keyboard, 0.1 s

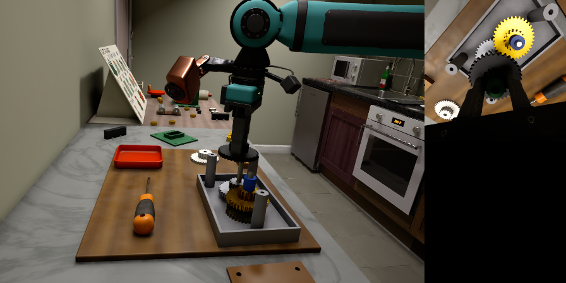R 71 192 563, 0 100 0, -34 -1 -94, 34. Camera 334, 3 32 95, 100 -9 0

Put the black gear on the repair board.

> a22 w3 x34
